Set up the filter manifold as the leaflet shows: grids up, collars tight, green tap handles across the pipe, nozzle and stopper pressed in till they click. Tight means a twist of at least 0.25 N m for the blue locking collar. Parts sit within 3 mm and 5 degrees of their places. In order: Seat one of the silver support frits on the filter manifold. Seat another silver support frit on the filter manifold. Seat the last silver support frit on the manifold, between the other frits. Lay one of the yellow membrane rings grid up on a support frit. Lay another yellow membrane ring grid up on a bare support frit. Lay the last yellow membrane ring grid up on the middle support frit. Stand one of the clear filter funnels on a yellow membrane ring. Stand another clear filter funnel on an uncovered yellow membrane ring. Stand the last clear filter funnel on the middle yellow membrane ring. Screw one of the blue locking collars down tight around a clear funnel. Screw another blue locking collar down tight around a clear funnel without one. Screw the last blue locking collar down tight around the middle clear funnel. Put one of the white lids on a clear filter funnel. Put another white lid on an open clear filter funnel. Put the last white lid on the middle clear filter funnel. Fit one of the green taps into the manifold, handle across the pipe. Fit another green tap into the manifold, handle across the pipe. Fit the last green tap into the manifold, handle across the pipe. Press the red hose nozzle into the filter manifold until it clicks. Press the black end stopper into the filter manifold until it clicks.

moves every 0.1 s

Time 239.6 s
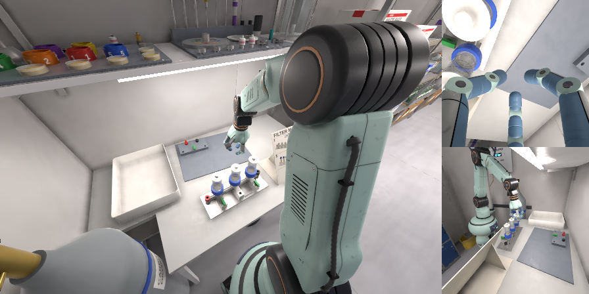C544 R516627377494599513456486589027t500479647i519511647m481511646e533518298

R453525536501502501500
R454526535501502501500
R453527536
R453526536501501501500
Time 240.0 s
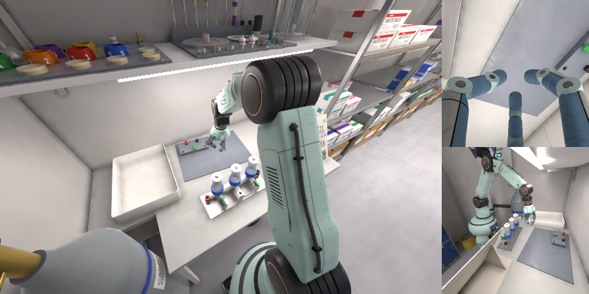C544 R496637393495599514458485590027t500479647i519511647m481511646e523530315

R454526535501502501500
R454527535
R454527535501501501500
R455526535
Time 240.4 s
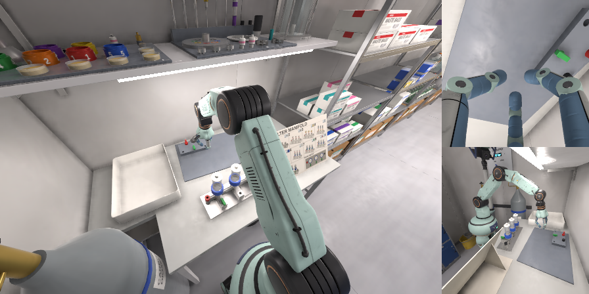C544 R476648408495599514461486591027t500479647i519511647m481511646e511548329

R457525534501501501500
R464523528
R471521522
R480518515501500501500
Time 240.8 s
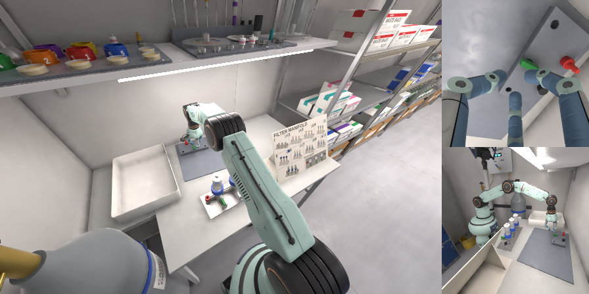C544 R460658421495599514462485591027t500479647i519511647m481511646e502572338

R489515509
R495509504
R498504501
hold
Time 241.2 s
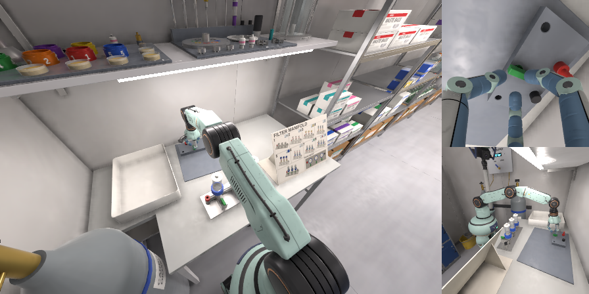C544 R457662423495599514462485591027t500479647i519511647m481511646e500580340

hold
R500509501
R501517502500500501500
R501519501
